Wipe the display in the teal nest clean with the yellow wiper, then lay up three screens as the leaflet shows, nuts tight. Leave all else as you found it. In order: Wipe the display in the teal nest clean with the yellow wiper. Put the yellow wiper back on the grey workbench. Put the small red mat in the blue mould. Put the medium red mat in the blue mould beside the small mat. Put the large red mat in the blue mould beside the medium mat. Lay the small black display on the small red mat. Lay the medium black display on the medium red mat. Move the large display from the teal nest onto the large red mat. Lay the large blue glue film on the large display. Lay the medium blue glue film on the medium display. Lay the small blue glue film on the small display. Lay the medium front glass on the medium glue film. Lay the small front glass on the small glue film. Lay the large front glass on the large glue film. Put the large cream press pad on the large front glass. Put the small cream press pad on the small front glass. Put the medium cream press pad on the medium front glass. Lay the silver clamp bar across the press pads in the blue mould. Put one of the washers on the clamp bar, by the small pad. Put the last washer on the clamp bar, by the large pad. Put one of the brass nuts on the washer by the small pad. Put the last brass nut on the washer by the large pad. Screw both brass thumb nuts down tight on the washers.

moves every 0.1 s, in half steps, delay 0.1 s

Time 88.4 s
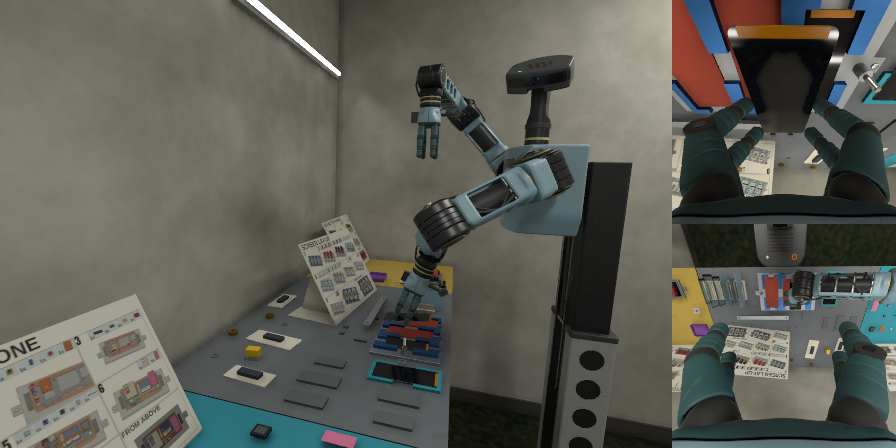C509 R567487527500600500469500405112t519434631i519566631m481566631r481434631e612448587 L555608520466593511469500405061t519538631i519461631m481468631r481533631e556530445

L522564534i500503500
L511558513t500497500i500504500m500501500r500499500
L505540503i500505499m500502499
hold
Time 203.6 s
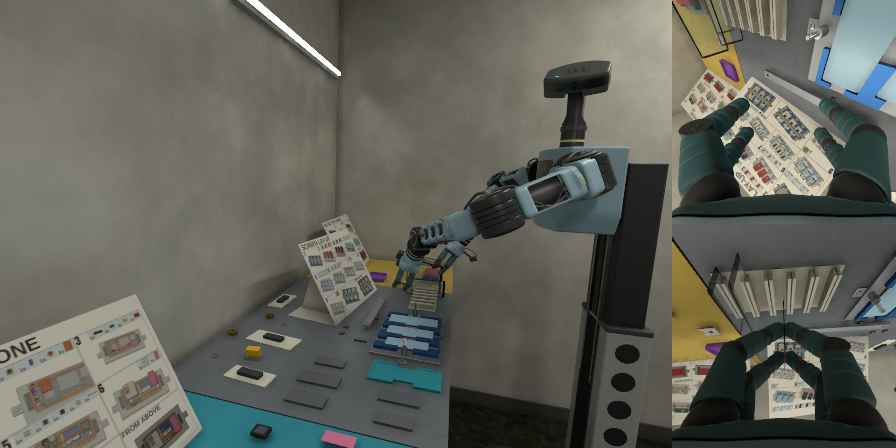C509 R601593599443582506469485406000t519494630i519507630m481507631r481495631e676512645 L557587551486572568476565428072t519544631i519456631m481456631r481544631e586522444

R421498386444500520500
R420502383441500521500
R421506382439498520500
R421506382439498520500
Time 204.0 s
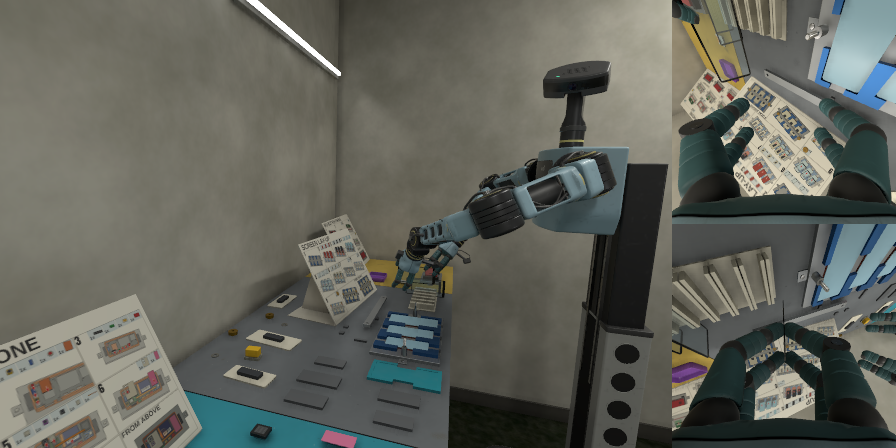C509 R586593579434572479472451417000t519494630i519506630m481507631r481495631e667519642 L556587551486572568476565427072t519544631i519456631m481456631r481544631e586522444

R428506390445498519500
R439506403452500518500
R455506427464500514500
R471504450473500510500
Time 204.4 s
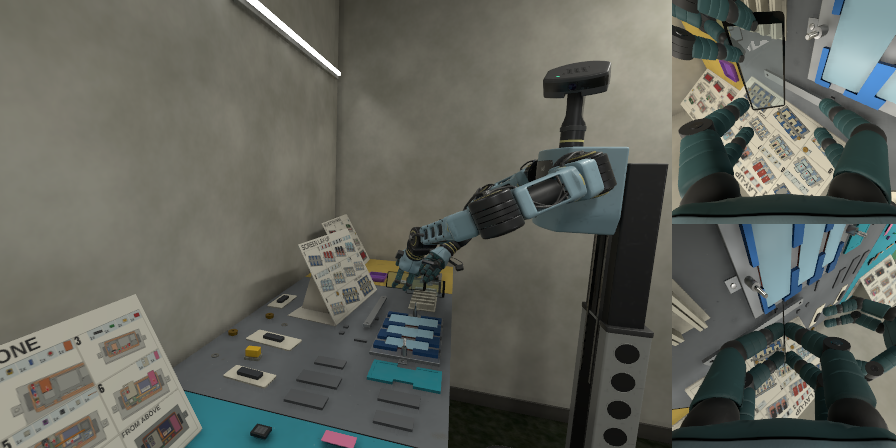C509 R575594562428558461478428434000t519494630i519506630m481507631r481495631e661530635 L556588551486572568476565427072t519544631i519456631m481456631r481544631e586522444

R484502472
hold
Rt500506498i500490496m500490496r500509496
Rt500504499i500492497m500492497r500507497
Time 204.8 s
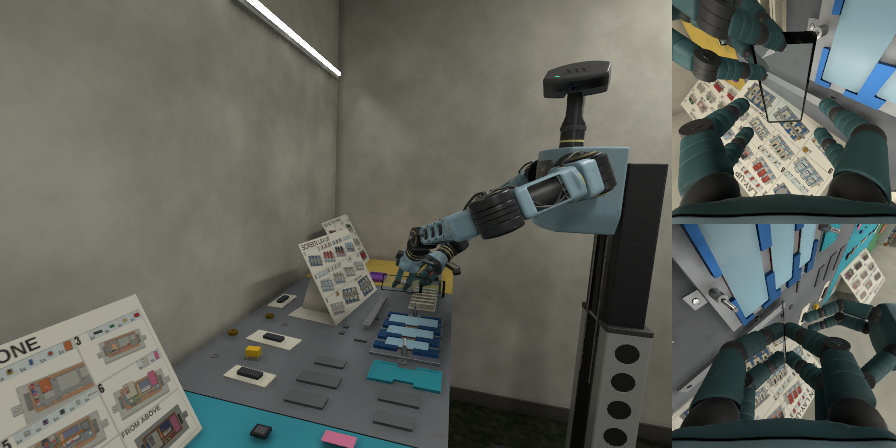C509 R572594559427554457479424439000t519494630i519506630m481507631r481495631e661534633 L556587551486572568476565428072t519544631i519456631m481456631r481544631e586522444

Rm500492496
Rt500505498
hold
hold
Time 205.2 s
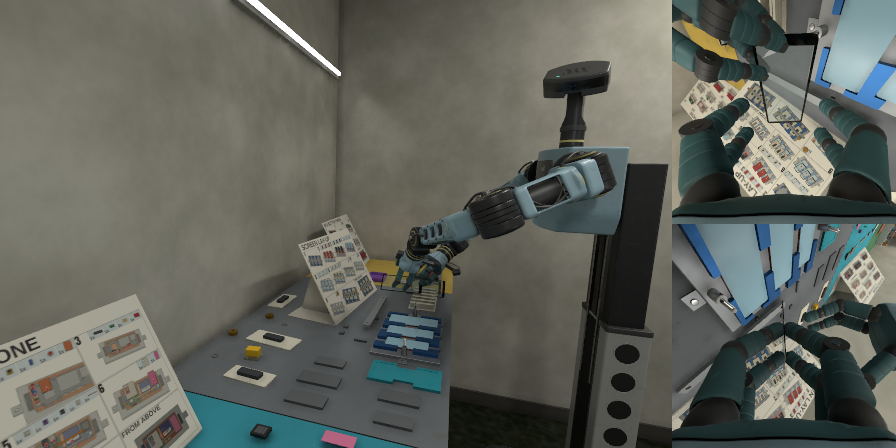C509 R572594559427554457480424439000t519494631i519507631m481507630r481494631e661534633 L556587551486572568476565428072t519544631i519456631m481456631r481544631e586522444

hold
L498508508501500498500
L492520518502500497500
L490534529505500496500
L490540536505500496500
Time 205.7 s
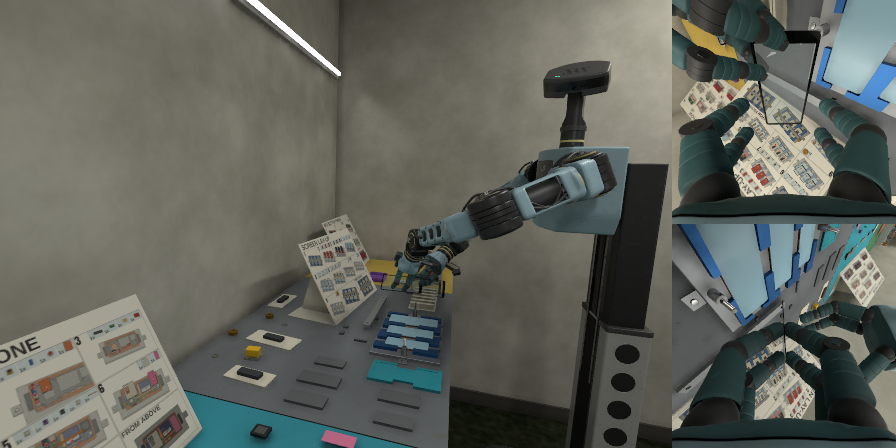C509 R572594559427554457480424439000t519494631i519507631m481507630r481494631e661534633 L555591554488571569477566429072t519544631i519456631m481456631r481544631e585523447

L497538533504500498500
L501530526
L503516515
hold
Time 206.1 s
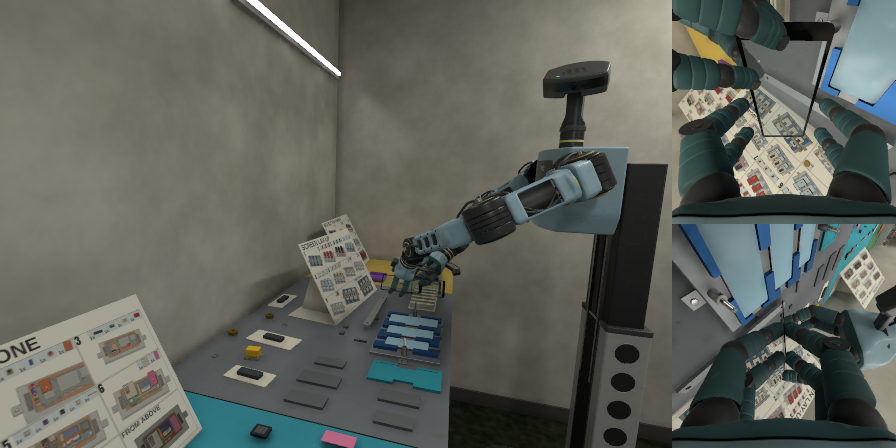C509 R572594559427554457480424439000t519494631i519507631m481507630r481494631e661534633 L555596558488570570478567429072t519544631i519456631m481456631r481544631e585527453

L503502502
hold
hold
Lt500494500i500505500m500505500r500495500
hold
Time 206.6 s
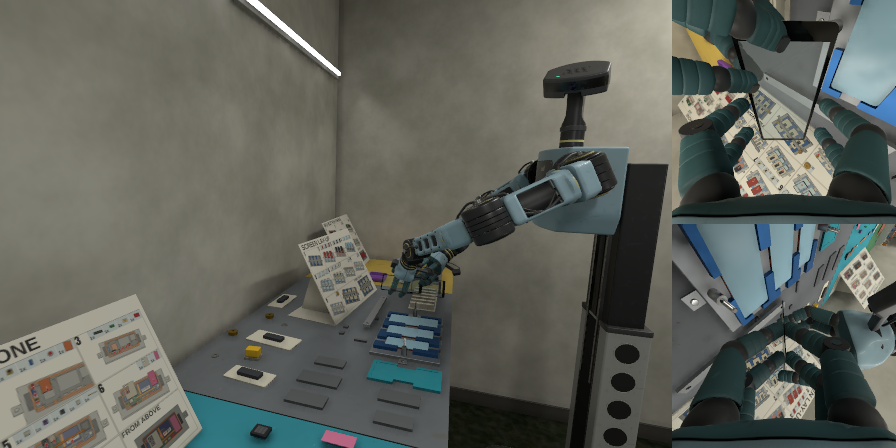C509 R572594559427554457480424439000t519494631i519507631m481507630r481494631e661534633 L555596558488570570478567429070t519543631i519457631m481457631r481543631e585527453

Lt500495500i500505500m500505500r500495500
Lt500496500i500505500m500505500r500495500
Lt500498500i500503500m500503500r500498500
Lt500498500i500503500r500498500
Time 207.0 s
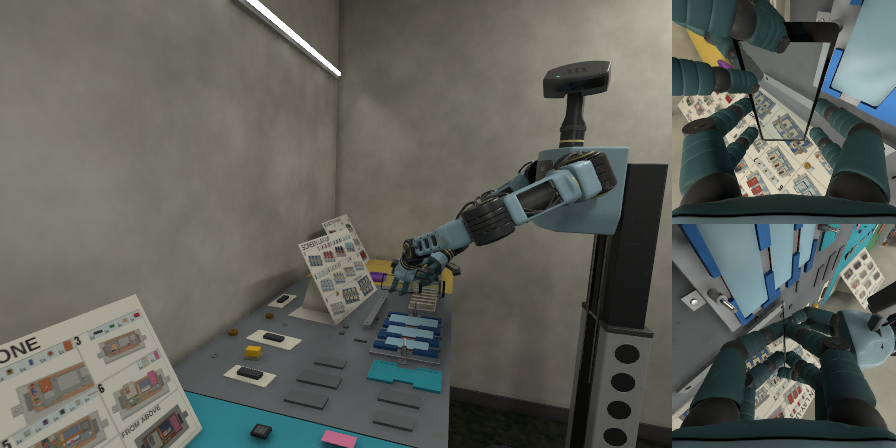C509 R572594559427554457480424439000t519494631i519507631m481507630r481494631e661534633 L555596559488570570478567429061t519538631i519461631m481463631r481537631e585527453

Lm500501500
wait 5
Rt500503499i500496498m500496498r500504498
Rt500501500i500501500m500499500r500499500
Rt500498500i500502500m500502500r500498500
Rt500496500i500504500m500504500r500496500
Rt500493500i500506500m500507500r500493500
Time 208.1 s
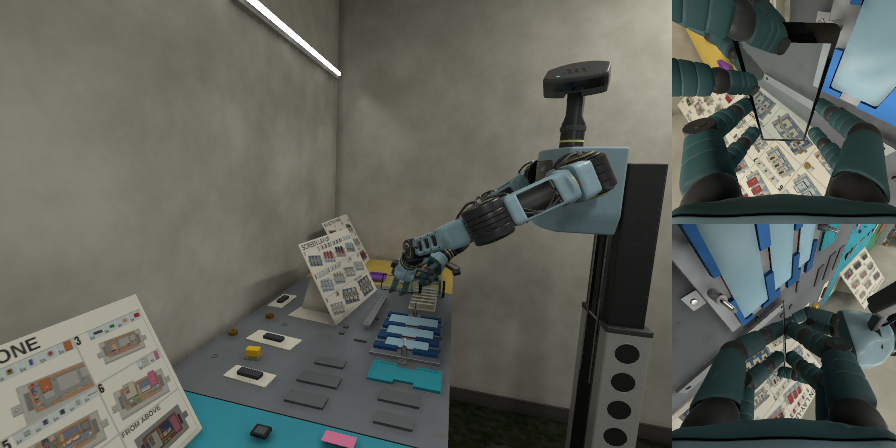C509 R572594559427554457480424439003t519491631i519510631m481510631r481491631e661534633 L555596558488570570478567429060t519538631i519461631m481463631r481537631e585527453

Ri500505500m500505500
Rm500502500
hold
hold
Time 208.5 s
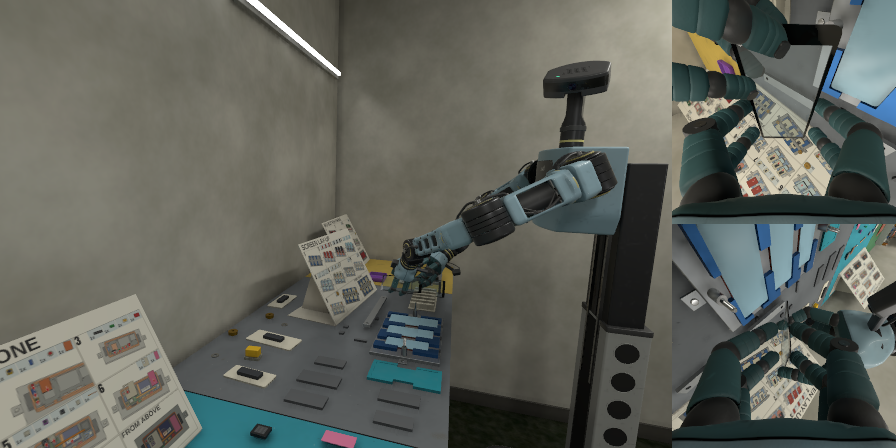C509 R572594559427554457480424439012t519486631i519514631m481514631r481486631e661534633 L555596558488570570478567429060t519538631i519461631m481463631r481537631e585527453

hold
R504494500
R509488501
R516484505
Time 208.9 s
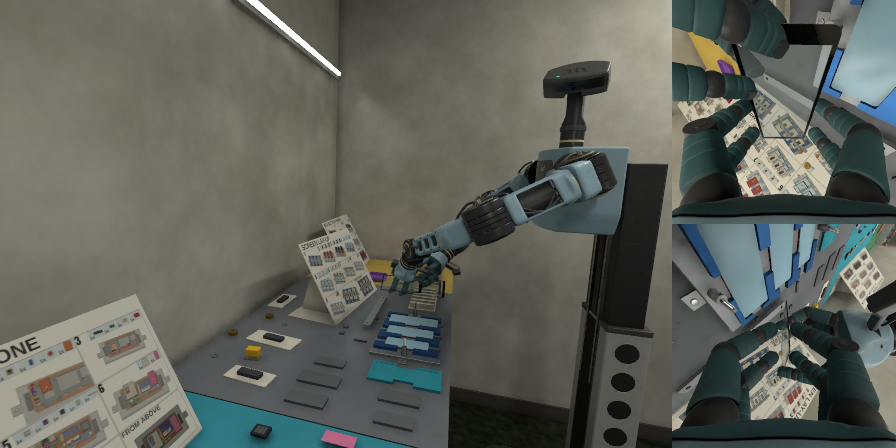C509 R573594559427554457480424439012t519486631i519514631m481514631r481486631e661533633 L555596558488570570478567429060t519538631i519461631m481463631r481537631e585527453

R523480509e512482514
R528478512e518478517
R532476517e523476520
R540472523e532472524
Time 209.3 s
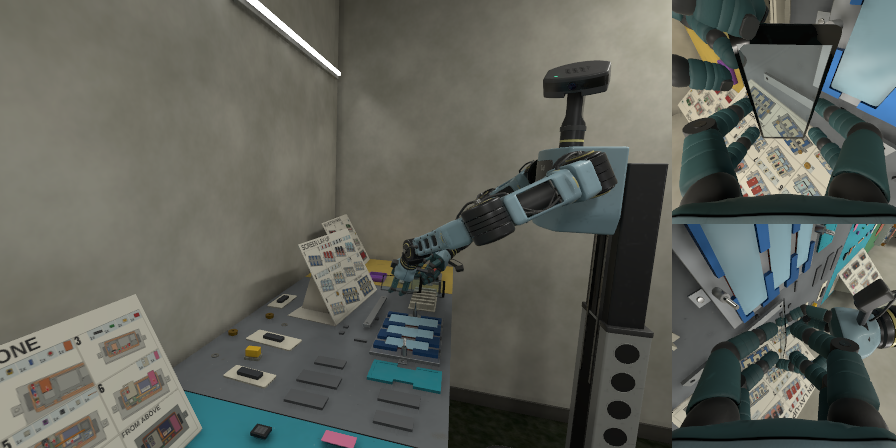C509 R577590561427554457480424439012t519486631i519514631m481514631r481486631e664530636 L555596559488570570478567429060t519538631i519461631m481463631r481537631e586527453

R548470533503500499500 L502498497
R553476552512500495500 L504500489495500501500
R556488575523500493500 L505502475486500504500
R554498597535500488500 L508508451470502508500
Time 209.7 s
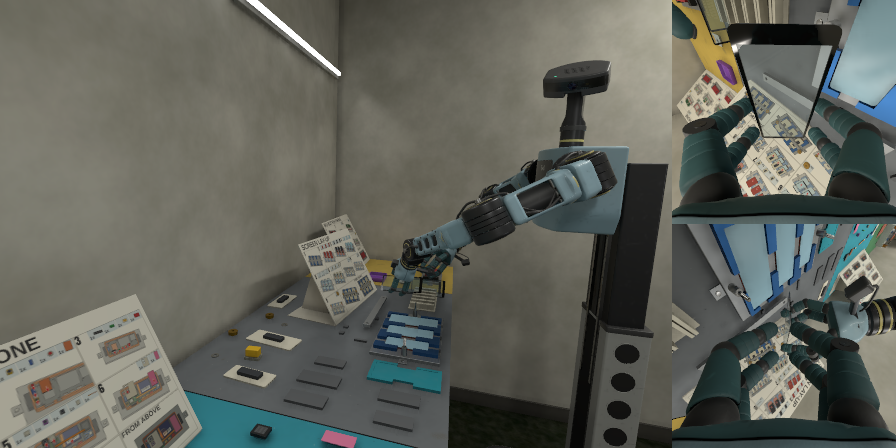C509 R585587570428558462478429433012t519486631i519514631m481514631r481486631e671523641 L555596556488573567477564427060t519538631i519461631m481463631r481537631e585526453

R555508611543500486500 L509512426455502513500
R555512619547500484500 L508516407444502516500
R556514621549500485500 L508518396436502518500e489462491
R555514623550500483500 L508522391433502519500e489466498
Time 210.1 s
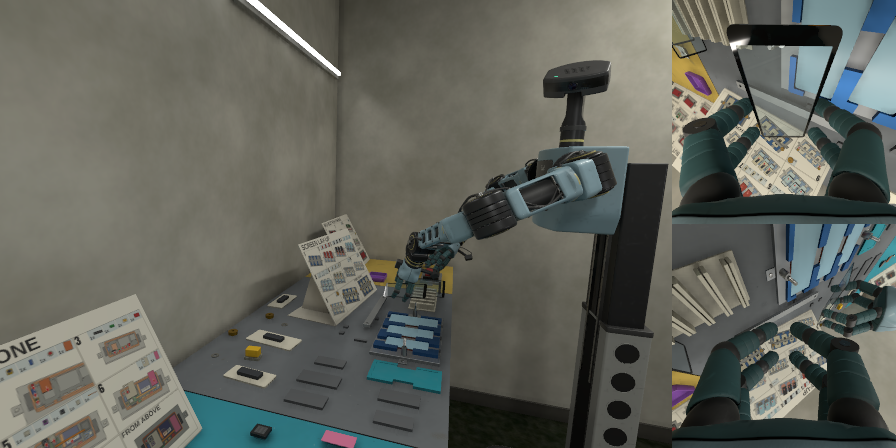C509 R594589590433571478473450418012t519486631i519514631m481514631r481486631e680513645 L556600542482588543471537412060t519538631i519461631m481464631r481537631e584522450

R555516623550500483500 L508528391433502519500e490472506
R557516624550500483500 L507546405441500517500e493490517
R556518621548500482500 L505564421451500513500
R554524618547502484500 L504576449466500510500
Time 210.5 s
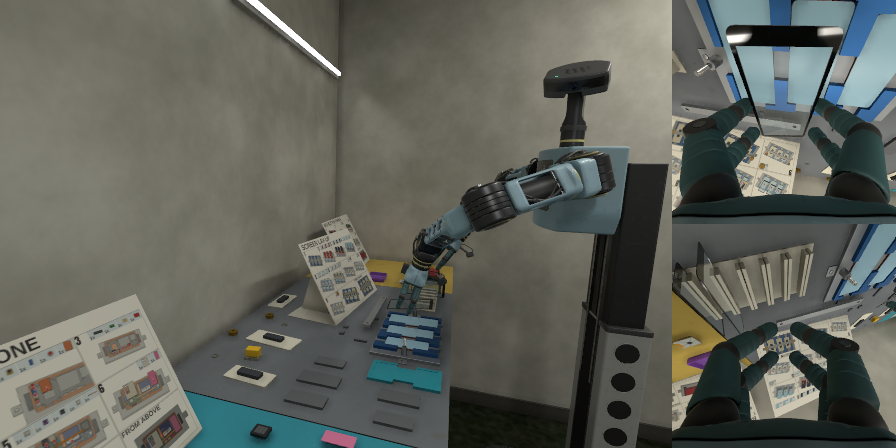C509 R603592610440580498470475408012t519486631i519514631m481514631r481486631e690508646 L557608527474595515469507405060t519538631i519461631m481464631r481537631e583519451

R548536607544502484500 L501580470
R539552583535500488500 L501566487
R527564557524500491500 L501548494
R517560531 L502526497
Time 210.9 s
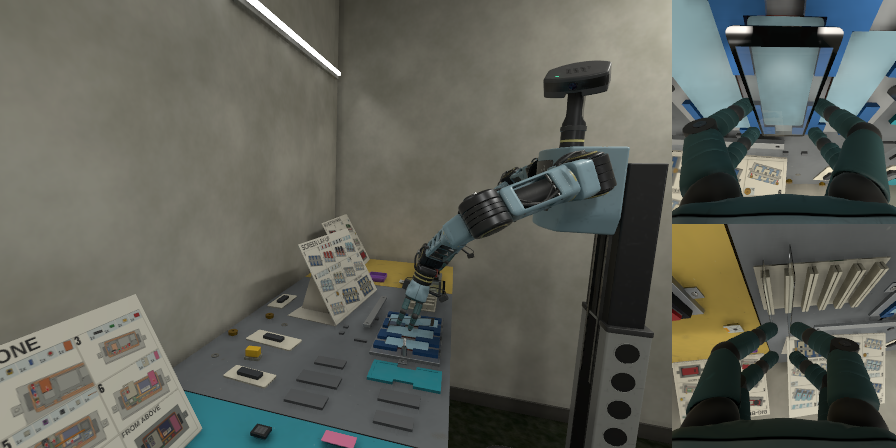C509 R609600623445583513469494405012t519486631i519514631m481514631r481486631e693508646 L557618524472596510469501405060t519538631i519461631m481464631r481537631e584524455

R509546512 L501512498
R503526502
R502512497503500499500
R501502498
